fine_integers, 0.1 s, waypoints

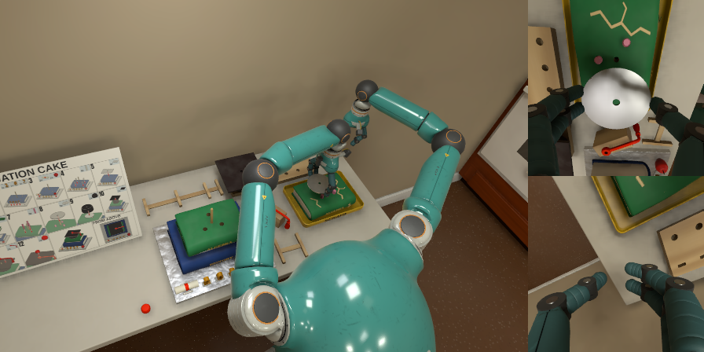R 534 -411 138, 0 -1 -100, 47 88 -1, 21, tips 0 -20 145, 12 19 146, -12 19 146. L 424 -211 128, 1 1 -100, -100 9 -1, 78, tips 0 50 146, 12 -46 147, -12 -46 147. Base. Camera -171 463 1133, 52 -39 -76, -48 -87 11
53398,-41085,13752,7587,30453,-153,2142,0,-1967,14539,1152,1869,14624,-1151,1900,14622,42410,-21121,12845,-21099,23126,1,7818,0,4958,14563,1152,-4551,14694,-1151,-4589,14689,0,0,0

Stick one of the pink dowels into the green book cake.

51478,-35351,12462,7599,30450,-149,2168,0,-1962,14545,1152,1906,14635,-1151,1936,14633,42692,-13563,15074,-21200,23078,80,6275,0,4642,14590,1151,-4295,14694,-1152,-4283,14689,41,-48,4
